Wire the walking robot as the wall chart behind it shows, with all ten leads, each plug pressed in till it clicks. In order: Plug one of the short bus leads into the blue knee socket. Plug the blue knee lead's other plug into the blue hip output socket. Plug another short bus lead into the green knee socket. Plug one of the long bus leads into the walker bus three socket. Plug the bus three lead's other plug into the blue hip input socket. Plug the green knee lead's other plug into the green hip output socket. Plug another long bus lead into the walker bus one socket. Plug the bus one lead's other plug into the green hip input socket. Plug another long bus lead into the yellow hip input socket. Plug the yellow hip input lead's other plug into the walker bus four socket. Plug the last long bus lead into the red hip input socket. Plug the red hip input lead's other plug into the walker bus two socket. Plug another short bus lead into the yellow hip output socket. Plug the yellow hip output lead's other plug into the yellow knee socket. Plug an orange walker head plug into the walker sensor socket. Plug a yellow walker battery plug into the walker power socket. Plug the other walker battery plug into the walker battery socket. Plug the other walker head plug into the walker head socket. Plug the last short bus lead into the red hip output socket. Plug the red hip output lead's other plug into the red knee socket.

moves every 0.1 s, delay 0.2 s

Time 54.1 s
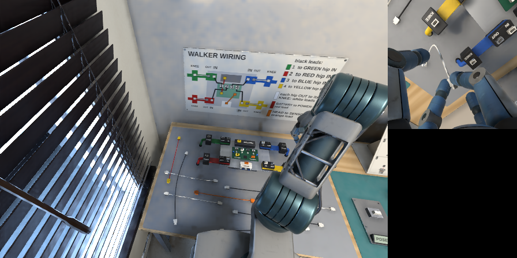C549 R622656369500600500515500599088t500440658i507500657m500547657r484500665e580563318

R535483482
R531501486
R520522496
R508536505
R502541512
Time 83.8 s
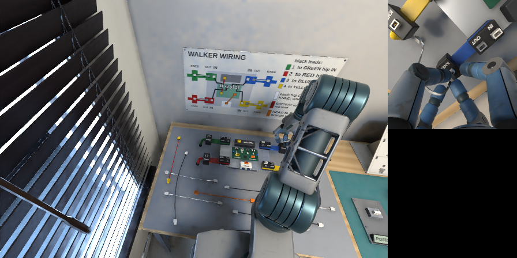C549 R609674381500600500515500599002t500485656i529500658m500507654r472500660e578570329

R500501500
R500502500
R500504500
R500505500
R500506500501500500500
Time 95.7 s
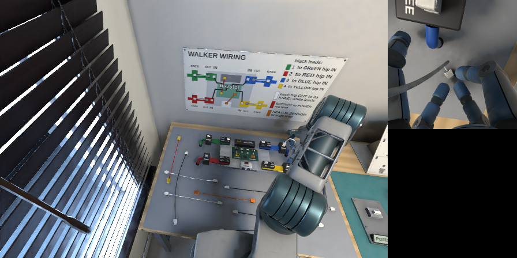C549 R633695384500600500568500574090t500407657i520500657m500516657r480500657e596590337

R500503495500506499500
R499504493500509500500
R499504492500510500500
R499505494500508500500
R500507497
R501507499
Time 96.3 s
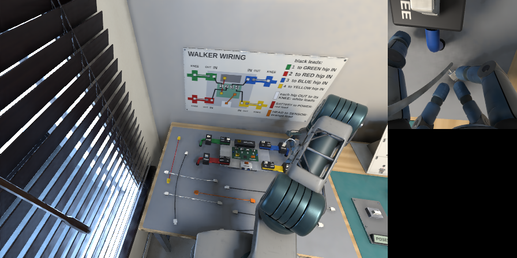C549 R633697381501600500577500564090t500407657i520500657m500516657r480500657e596589336

R501506500
R501504501m500500501
R501504502
R501504501
R500505500m500501501
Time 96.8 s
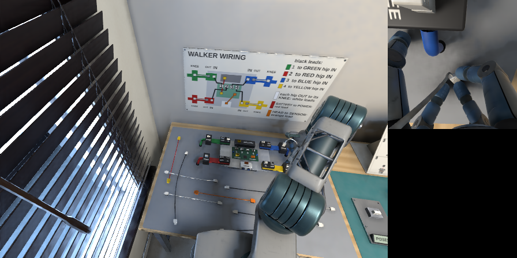C549 R633700381501600500578500563090t500407657i520500657m500515657r480500657e597591337

hold
Rm500503501
Ri500500501
Rm500504502r500500501
Rm500504502
Ri494500500m500504502r506500500
Rr506500500
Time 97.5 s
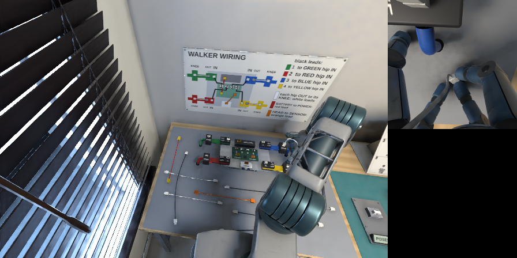C549 R634700381501600500578499563090t500407657i520500658m500516658r480500658e597592337

Ri494500500m500503501r506500500
R500505499i494500500m500501500r506500500
Ri494500500m500500499r506500500
R501505498499501500500i494500500m500498498r506500500
hold
hold
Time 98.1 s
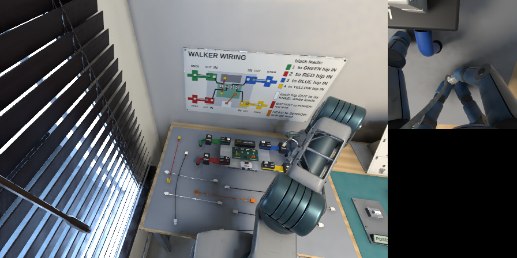C549 R634700382500600501578499563092t500407657i516500659m500518658r486500659e597592337

hold
hold
R501502498
R501496498
R500490498m500500501r504500497
R499483499i494500498
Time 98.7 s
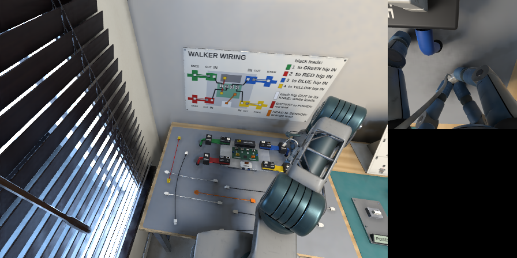C549 R634699381500600500578500562090t500407657i516500660m500516656r487500660e597591336

R497474500
R496467500i494500497r507500496
R495461500i494500497r510500495
R495459500i493500497r513500493
R495458500r514500493
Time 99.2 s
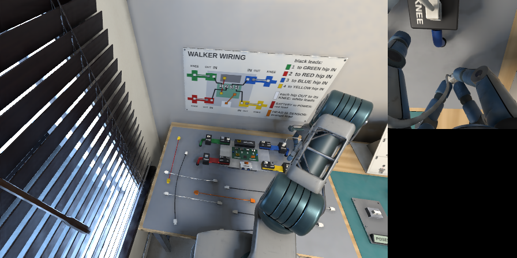C549 R632685381501600500578499562090t500407657i516500660m500516657r487500659e593582333

R495459500
R496465500
R497473500
R498485500
hold
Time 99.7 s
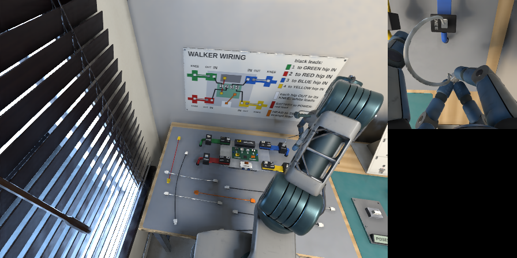C549 R630665381501600500578499562090t500407657i518500661m500516657r490500658e588573328

hold
hold
Rt500491496r501500500
Rt500478487i491500497
Rt500479487i492500497r502500499
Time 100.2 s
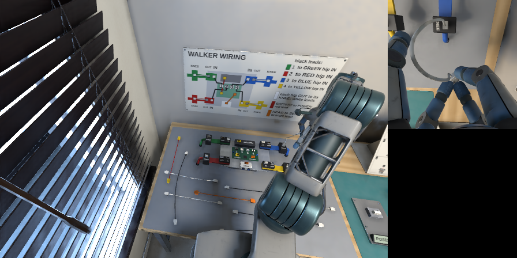C549 R630664381501600500578500562095t500402655i517500661m500516657r489500659e587573328

Rt500484489r506500497
Rr510500495
Ri493500497r512500494
Rr514500493
Rr514500493
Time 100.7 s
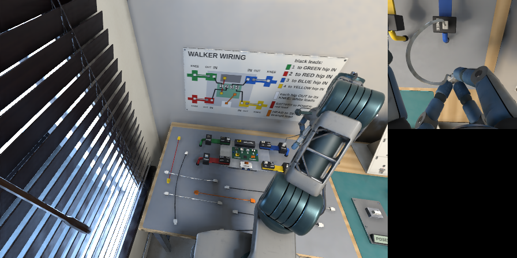C549 R630664381501600500578500562115t500381642i516500661m500516657r488500659e587573328

hold
hold
R495494504500496501500
R490488509501491501500
R485482512501488500500
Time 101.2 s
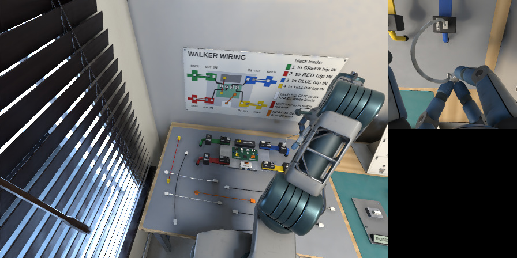C549 R629663382500600500577500564115t500381642i518500662m500516657r490500658e587573328

R481480514500486500500
R477479515499484500500
R476482513500483500500
R472488508500484500500
R469494504500484500500
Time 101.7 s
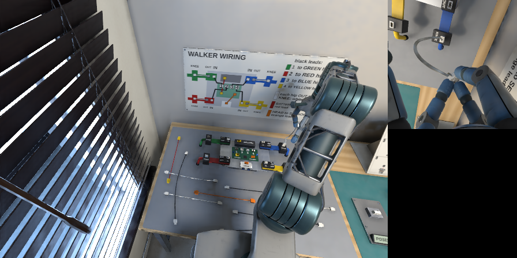C549 R617652389500600501554500584115t500381642i518500662m500516657r491500658e581570329

R468499499500484500500e478491497
R468502494500484500500
R469505488499484500500
R472507485499485501500
R476507486500487501500
